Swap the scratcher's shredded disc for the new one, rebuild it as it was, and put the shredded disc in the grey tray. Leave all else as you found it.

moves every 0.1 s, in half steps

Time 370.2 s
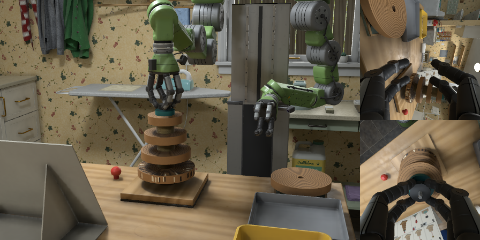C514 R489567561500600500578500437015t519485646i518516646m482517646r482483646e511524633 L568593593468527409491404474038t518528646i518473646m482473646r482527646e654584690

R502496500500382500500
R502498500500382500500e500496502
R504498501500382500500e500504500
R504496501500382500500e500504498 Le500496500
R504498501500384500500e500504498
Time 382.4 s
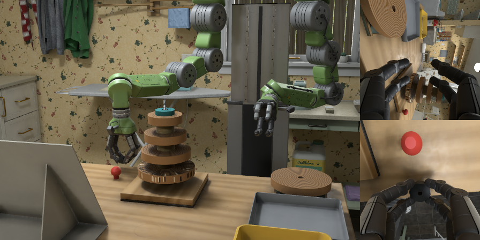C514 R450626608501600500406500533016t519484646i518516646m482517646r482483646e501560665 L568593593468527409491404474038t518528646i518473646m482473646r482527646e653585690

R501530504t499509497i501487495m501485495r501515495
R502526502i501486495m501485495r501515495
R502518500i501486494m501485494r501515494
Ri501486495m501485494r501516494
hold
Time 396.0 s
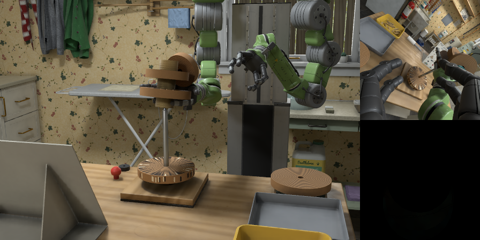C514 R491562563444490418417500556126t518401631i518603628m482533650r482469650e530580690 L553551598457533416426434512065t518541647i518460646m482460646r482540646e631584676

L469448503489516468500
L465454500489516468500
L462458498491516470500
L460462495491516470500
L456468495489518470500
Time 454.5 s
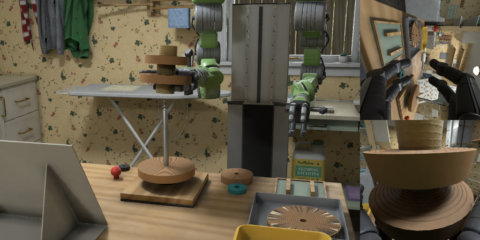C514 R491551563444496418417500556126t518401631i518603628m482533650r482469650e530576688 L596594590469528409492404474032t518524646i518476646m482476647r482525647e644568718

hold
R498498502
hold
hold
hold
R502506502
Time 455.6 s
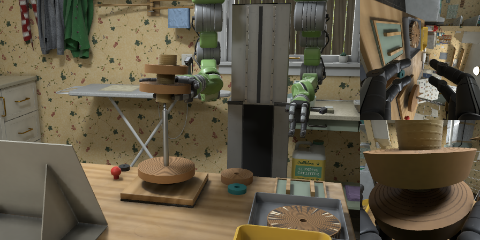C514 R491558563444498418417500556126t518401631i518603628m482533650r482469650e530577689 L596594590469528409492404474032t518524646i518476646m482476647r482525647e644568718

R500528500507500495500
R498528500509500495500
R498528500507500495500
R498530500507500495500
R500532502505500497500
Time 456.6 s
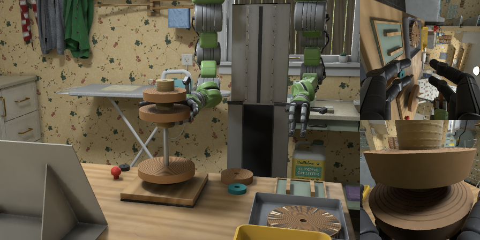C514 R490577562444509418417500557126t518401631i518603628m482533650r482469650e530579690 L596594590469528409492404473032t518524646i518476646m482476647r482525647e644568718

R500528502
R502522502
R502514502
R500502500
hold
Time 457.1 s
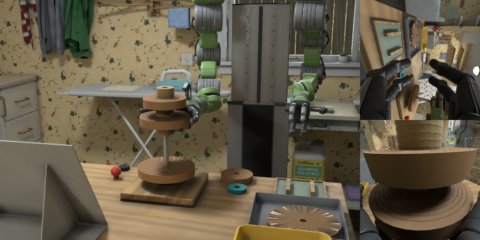C514 R490581562444509418418500557126t518401631i518603628m482533650r482469650e530580690 L596594590469528409492404474032t518524646i518476646m482476647r482525647e644568718

hold
R502504502
R502512502
R500516502
R500512502
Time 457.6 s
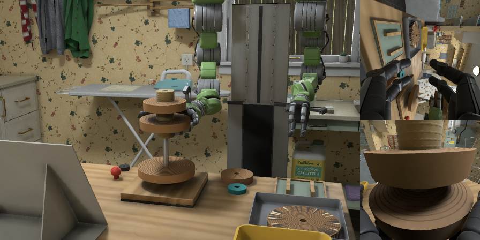C514 R490584562444509418418500557126t518401631i518603628m482533650r482469650e530581690 L596594590469528409492404473032t518524646i518476646m482476647r482525647e644568718

R502512502
R503512505498500502500
R501510504
R501508504
R502508502
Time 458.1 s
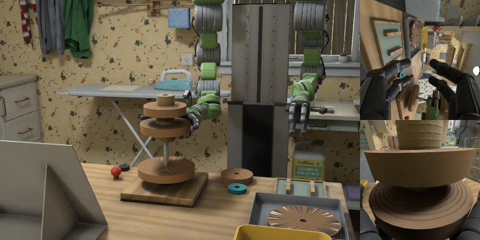C514 R490587562444508418418500557126t518401631i518603628m482533650r482469650e530582691 L596594590469528409492404473032t518524646i518476646m482476647r482525647e644568718

R502508502
R500506502
R500506500
R500506500500500498500
R498504500
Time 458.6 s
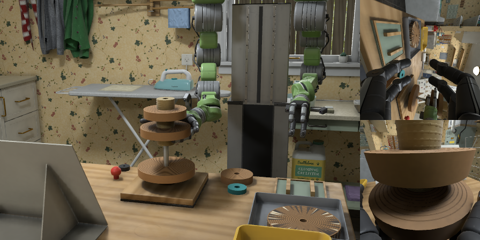C514 R490590562444509418418500557126t518401631i518603628m482533650r482469650e530582690 L596594590469528409492404474032t518524646i518476646m482476647r482525647e644568718

R498504500
R500508502
R502510502502500500500
R500510502
R500510502
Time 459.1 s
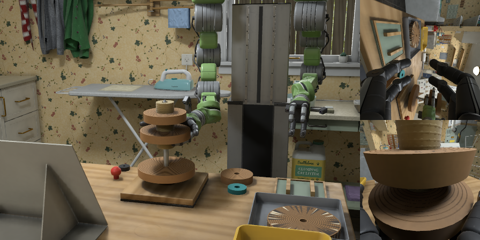C514 R490592562444510418418500557126t518401631i518603628m482533650r482469650e530583690 L596594590469528409492404474032t518524646i518476646m482476647r482525647e644568718

R502512502
R502506500498500500500
hold
R500498502
hold
R500500502
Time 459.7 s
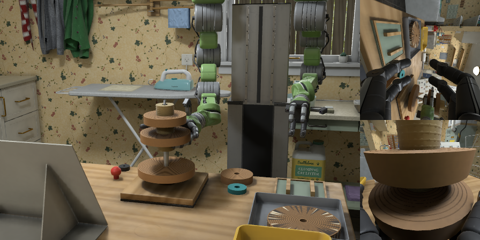C514 R490594562444509418418500557126t518401631i518603628m482533650r482469650e530583690 L596594590469528409492404474032t518524646i518476646m482476647r482525647e644568718

R500512502
R500524502500500502500
R502534502
R502538502
R502536502
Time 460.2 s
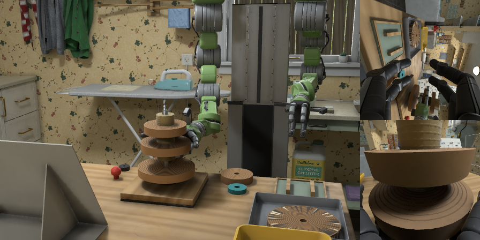C514 R490602562444509418418499557126t518401631i518603628m482533650r482469650e530585690 L596594590469528409492404473032t518524646i518476646m482476647r482525647e644568718

R500528502498500500500
R500522502
R500516502
R502510502e500504500 Le500484498
hold
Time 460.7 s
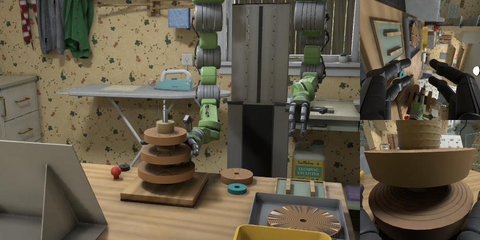C514 R490607562444508418418500557126t518401631i518603628m482533650r482469650e530587689 L596594590469528409491404473032t518524646i518476646m482476647r482525647e644567718

hold
L502500502500500500500
R500498502m500510500r500490500
Rm500515500r500485500
Rm500515500r500485500
Rm500515499r500485499
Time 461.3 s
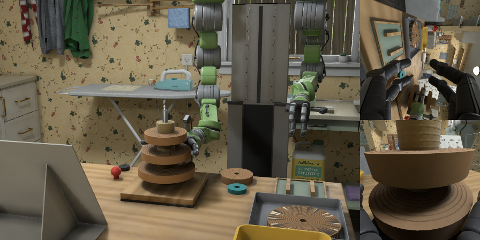C514 R490607562444508418418500557126t518401631i518603628m482545650r482457650e530587689 L596594590469528409491404474032t518524646i518476646m482476647r482525647e644566718

Rm500512499r500485499
Rm500509499r500488499
Rm500505498r500494498
Rm500502498r500498498
Rm500501498r500499498
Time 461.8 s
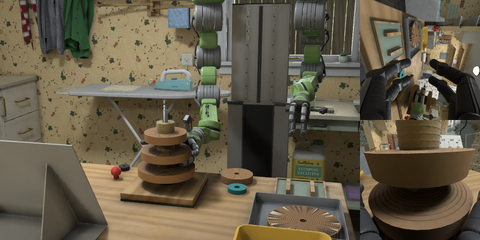C514 R490607562444508418418500557126t518401631i518603628m482557648r482443648e530587689 L596594590469528409491404474032t518524646i518476646m482476647r482525647e644566718

Rr500500499
Rr500500499
Rm500500499
hold
R501500504t500515509i500473516m500511499r500489499
R511500518t500528515i500469518m500512500r500489500
R525500534i500471514m500509500
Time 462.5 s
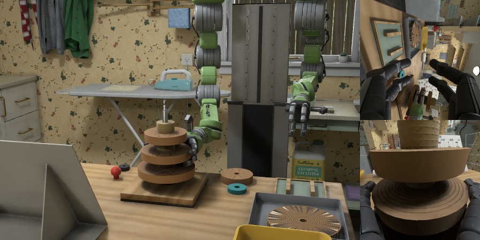C514 R492608564444508418418500557126t518420643i518581642m482568647r482433647e530587690 L596594590469528409491404473032t518524646i518476646m482476647r482525647e644566718

R536498553t500514506i500484505r500497500
R546498566t500507504i500487505m500496501r500504501
R549496571502498498500t500512505i500481506m500481503r500518503
R552496565509498495500t500520505i500469506m500470504r500530504
R553492549522494489500i500473504
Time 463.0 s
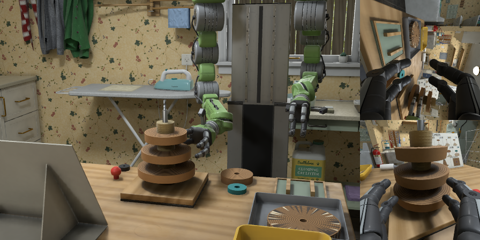C514 R505607582445515418417499555092t518443651i518551651m482547650r482453650e529585707 L596593590469528409492404474032t518524646i518476646m482476647r482525647e644566718

R551490533534490481500t500493497i500512497m500517497r500484497
R551488523540488476500i500523495
R550488514545486475500r500477496
R551490508547486475500
R550494504547486475500t500498499
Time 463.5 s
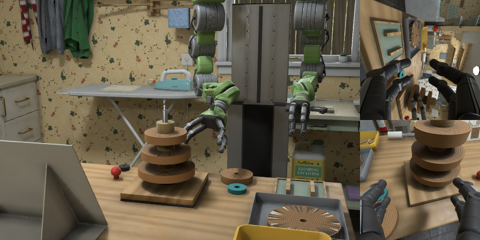C514 R519606587462556426411498545121t518432647i518568647m482568647r482432647e528578709 L596593590469528409491404474032t518524646i518476646m482476647r482525647e644566718

R551502496546488477500
R550508490548488480500t500500499
R547514483548488480500t500501500e517470412 Le502500500
R546516479550490480500
R544518477550490480500
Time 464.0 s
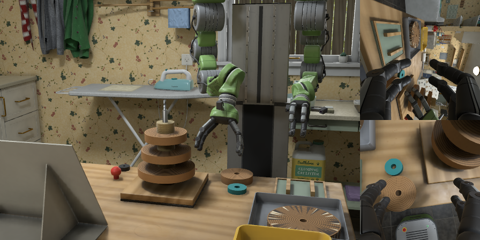C514 R533610584481588456406497534121t518432646i518569647m482569647r482432647e532571689 L596594590469528409491404474032t518524646i518476646m482476647r482525647e644566718

R545520475548490482500
R545522475548492482500
R544520477548492482500
R537516482539492484500
R527512486528494488500
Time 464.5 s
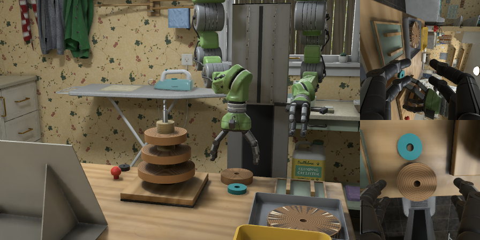C514 R545617579498600495403499526121t518432646i518569647m482569647r482431647e536561660 L596594590469528409491404473032t518524646i518476646m482476647r482525647e644566718

R513506494515496494500
hold
R499498504500500498500
hold
hold
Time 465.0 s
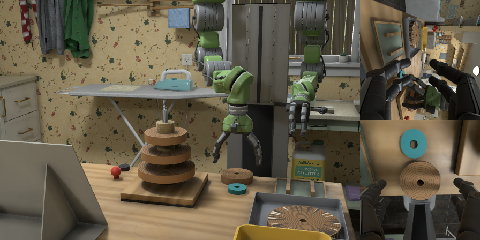C514 R546617579500600500403500525121t518432646i518569647m482569647r482431647e536558655 L596594590469528409491404474032t518524646i518476646m482476647r482525647e644566718

hold
hold
R500518502
R499536504
R499546504
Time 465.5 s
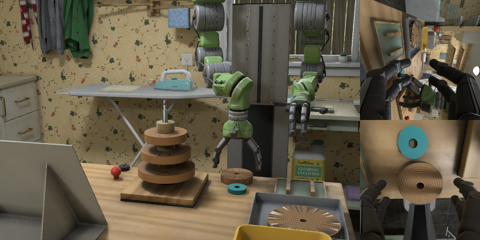C514 R546623579500600500403500525121t518432646i518569647m482569647r482431647e536560655 L596594590469528409491404473032t518524646i518476646m482476647r482525647e644566718

R500548502
R500542502
R500532502
R499518504
R499504504
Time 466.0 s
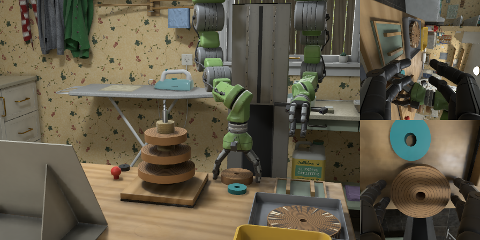C514 R546631579500600500403500525121t518432646i518569647m482569647r482431647e536563655 L596594590469528409491404473032t518524646i518476646m482476647r482525647e644566718

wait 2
Rt500503500i500497500m500497500r500502500
Rt500505500i500495500m500495500r500504500
Ri500495500m500495500r500504500
Rt500503500i500495500m500495500r500504500
Rt500502500i500495500m500495500r500504500
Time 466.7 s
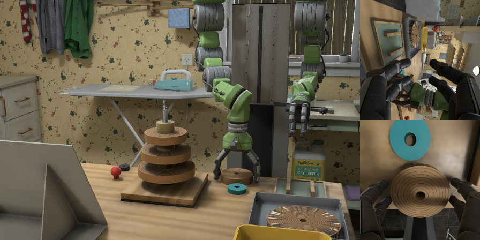C514 R546631579500600500403500525110t518437647i518563647m482563647r482436647e536563655 L596594590469528409491404473032t518524646i518476646m482476647r482525647e644566718

Rt500502500i500495500m500496500r500504500
Rt500502500i500495500m500495500r500504500
Rt500503500i500495500m500495500r500504500
Rt500503500i500495500m500495500r500504500
Rt500504500i500495500m500495500r500504500
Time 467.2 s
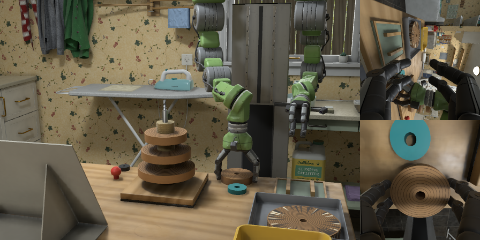C514 R546631579500600500403500525098t518441647i518555647m482556647r482442647e536563655 L596594590469528409491404473032t518524646i518476646m482476647r482525647e644566718

Rt500504500i500495500m500495500r500504500
Rt500504500i500495500m500495500r500504500
Rt500502500i500499500m500500501r500499500
Rt500505501i500490501m500490501r500509501
Rt500512501i500480500m500480500r500520501
Rt500518500i500473498m500472498r500528499
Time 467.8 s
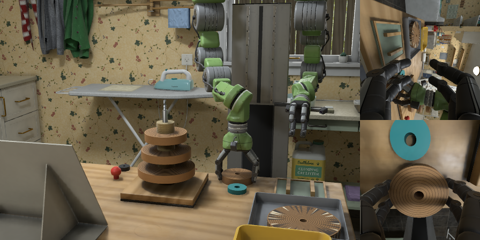C514 R546631579500600500403500525089t518445647i518550647m482551647r482446647e536563655 L596594590469528409491404473032t518524646i518476646m482476647r482525647e644566718

R500496502m500474498
R500482502
R498462500
R494442497
R489426494
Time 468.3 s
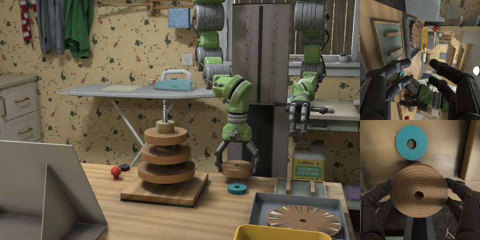C514 R545622578500600500403500525087t518446647i518549647m482550647r482447647e536561655 L596594590469528409491404473032t518524646i518476646m482476647r482525647e644566718

R478410484500502500500
R466400474500504500500
R458394471502504500500
R458394471502504500500
R457392469
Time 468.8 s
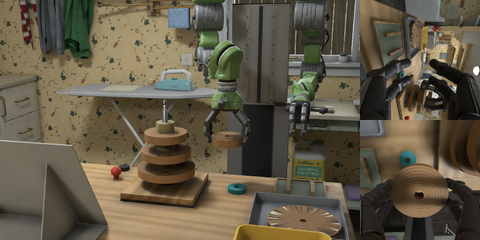C514 R537597572500600500404500528087t518446647i518549647m482550647r482447647e533547648 L596594590469528409491404473032t518524646i518476646m482476647r482525647e644566718

R457392469500502502500
R458392471500504502500
R458392471
R450398473500504500500e477428458 Le500502500
R437408477500504500500e470438461 Le500502502
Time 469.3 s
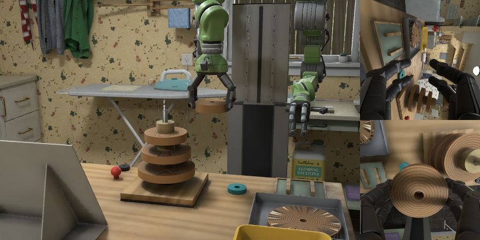C514 R523566562500600500405500531087t518446647i518549647m482550647r482447647e528527637 L596594590469528409492404473032t518524646i518476646m482476647r482525647e644566718

R428428484500506500500e466448470 Le500504500
R418448491500506500500e461466475
R413472500500506500500
R412486506500506502500
R419496509500504502500 L500498502
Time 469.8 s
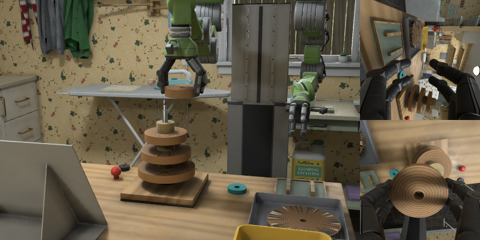C514 R500556560500600500407500536087t518446647i518549647m482550647r482447647e517518632 L596594590469528409491404473032t518524646i518476646m482476647r482525647e644566718

R432500509498504500500
R452502506498504500500
R469500505
R485500504
R497500504500500502500
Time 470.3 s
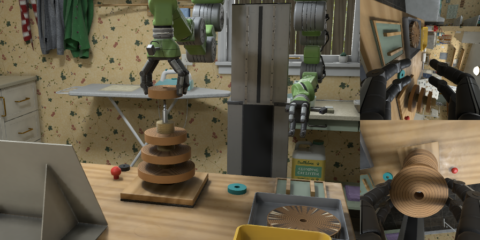C514 R490557561500600500407500538087t518446647i518549647m482550647r482447647e511517632 L596594590469528409491404473032t518524646i518476646m482476647r482525647e644566718

R502498502
hold
hold
R497504504
R495510503
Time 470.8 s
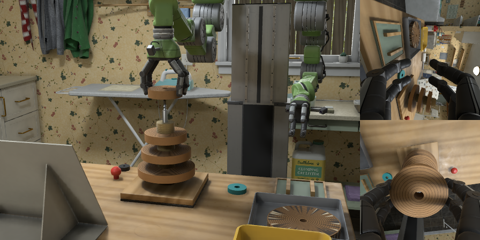C514 R489558561499600500407500538087t518446647i518549647m482550647r482447647e511518632 L596594590469528409491404473032t518524646i518476646m482476647r482525647e644566718

R497520504
R499528504
R502532502
R502532502
R500530502
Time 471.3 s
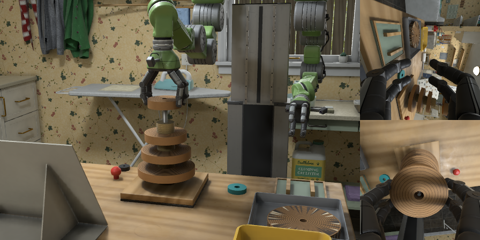C514 R489566561499600500407500538087t518446647i518549647m482550647r482447647e511524633 L596594590469528409491404473032t518524646i518476646m482476647r482525647e644566718

R499528504
R500524502
R502526502
R502524502
R501522504
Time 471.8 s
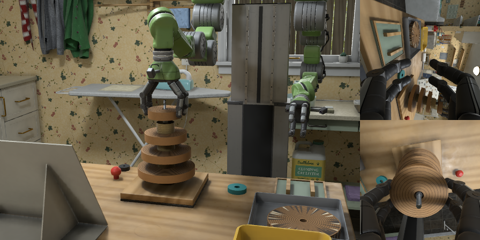C514 R489573561499600500407500538087t518446647i518549647m482550647r482447647e511530633 L596594590469528409491404473032t518524646i518476646m482476647r482525647e644566718

R501520504
R500518502
R500510502
hold
R502498502
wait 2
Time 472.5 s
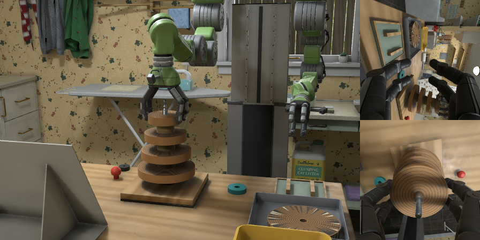C514 R489577561499600500407500538087t518446647i518549647m482550647r482447647e511533633 L596594590469528409491404473032t518524646i518476646m482476647r482525647e644566718

hold
R500498502500502500500t500508501i500488500m500488500r500513501
Rt500499500i500500501m500500501r500500501
Ri500501500m500501500r500499500
Rt500499500i500501500m500501500r500499500
R502500502500498500500t500499500i500501500m500501500r500499500
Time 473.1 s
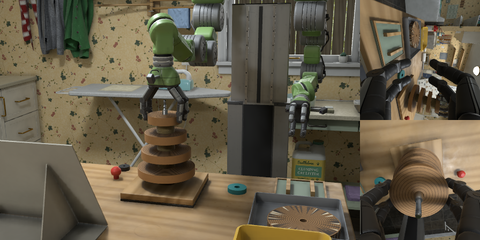C514 R489577561500600500408500539092t519444647i518552647m482553647r482444647e511533633 L596594590469528409491404473032t518524646i518476646m482476647r482525647e644566718

Rt500498500i500502500m500502500r500498500
Rt500493500i500510500m500509500r500491500
R502494502t500493500i500512500m500511500r500490500
R502476502i500509499m500508499r500494499
R502452502i500503499m500503499r500500499
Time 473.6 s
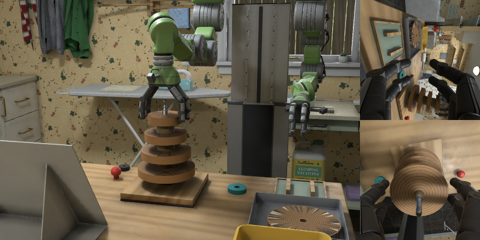C514 R489575561500600500408500538111t519436647i518563647m482563647r482435647e511531633 L596594590469528409491404473032t518524646i518476646m482476647r482525647e644566718

R504426501
R514414498
R550434490500496500500t500501500
R588468480500494500500
R610498474502492500500
